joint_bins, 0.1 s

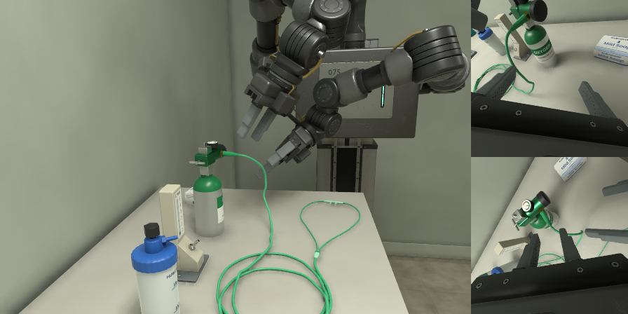R joints 137 -1 -144 95 -75 39 106, 529 -257 1071, -2 -53 -85, -78 54 -32, 34. L joints 101 -17 -106 110 -48 -58 -59, 435 -237 965, 60 -66 -45, -78 -35 -53, 110. Torso joints 668. Camera 1290 -132 1229, -94 -20 -26, -19 98 -4

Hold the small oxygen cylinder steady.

128 125 126 128 127 128 122 80 124 128 121 126 150 119 123 255 128
